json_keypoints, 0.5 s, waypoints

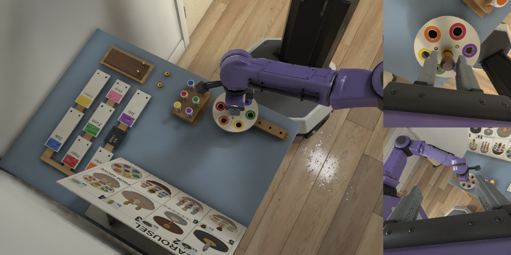R 356 -66 583, 24 75 -61, 83 -49 -27, 94. L 451 139 97, 0 0 -100, -74 -67 0, 34. Camera 775 455 1137, -17 -31 -93, -75 66 -9
{"right": {"points": [326.8, -156.0, 656.2, 308.7, -38.0, 597.9, 403.3, -93.7, 567.3]}, "left": {"points": [451.5, 139.4, 217.5, 431.0, 120.8, 97.6, 471.3, 157.4, 97.4]}}

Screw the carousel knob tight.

{"right": {"points": [326.7, -156.1, 656.1, 308.7, -38.1, 597.7, 403.3, -93.8, 567.2]}, "left": {"points": [450.7, 139.8, 217.4, 459.5, 113.4, 97.5, 442.1, 165.0, 97.3]}}
